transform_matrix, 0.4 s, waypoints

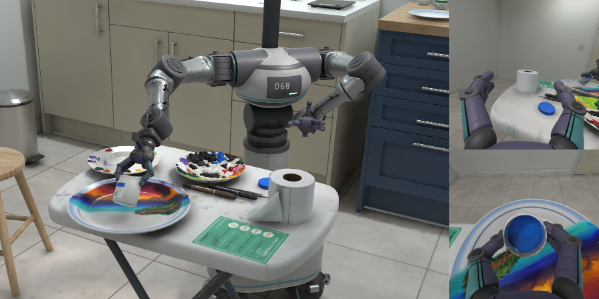R 492 -528 82, 71 -50 -49, -58 -82 -1, 41, tips 0 -26 96, 8 26 97, -8 27 97. L 352 -35 126, 87 -41 26, -43 -90 0, 74, tips 0 43 96, 8 -42 97, -8 -42 96. Camera 1706 -710 656, -88 29 -38, 30 95 3
right matrix: 0.397 -0.576 0.715 0.492 -0.286 -0.818 -0.500 -0.528 0.872 -0.006 -0.489 0.082; gripper: 0.041; thumb: 0.000 -0.026 0.096; index: 0.008 0.026 0.097; middle: -0.008 0.027 0.097
left matrix: -0.233 -0.429 0.873 0.352 0.111 -0.903 -0.414 -0.035 0.966 0.000 0.258 0.126; gripper: 0.074; thumb: 0.000 0.043 0.096; index: 0.008 -0.042 0.097; middle: -0.008 -0.042 0.096

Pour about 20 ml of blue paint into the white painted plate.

right matrix: 0.352 -0.371 0.860 0.493 -0.153 -0.929 -0.338 -0.523 0.924 -0.013 -0.383 0.079; gripper: 0.026; thumb: 0.000 0.002 0.086; index: 0.008 0.004 0.091; middle: -0.008 0.003 0.090
